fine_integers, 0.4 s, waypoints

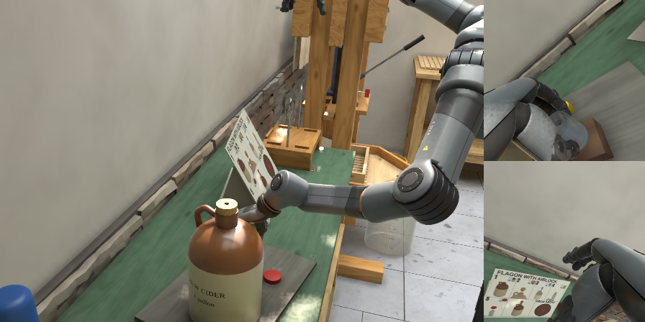R 557 32 1480, 0 0 -100, 100 0 0, 96, tips 17 -13 122, 29 106 124, 6 107 125, -18 107 121. L 491 390 914, 0 0 -100, -97 -26 0, 33, tips 16 -22 123, 26 -71 124, 6 -72 124, -13 -40 61. Camera -71 1270 1622, 50 -76 -41, -83 -56 3
55727,3185,147966,-22204,-22215,11,9600,1683,-1268,12194,2906,10595,12350,560,10699,12462,-1797,10678,12109,49115,39013,91448,24953,-19078,-70,3260,1626,-2225,12310,2573,-7105,12440,560,-7165,12418,-1322,-4024,6111

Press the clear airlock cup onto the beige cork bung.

55717,3191,147970,-22200,-22215,8,9600,1682,-1267,12195,2905,10594,12351,560,10697,12462,-1797,10676,12109,49137,39023,92632,24953,-19081,-67,1770,2081,-5839,10918,2373,-5110,11841,560,-5248,11713,-1326,-4128,5743
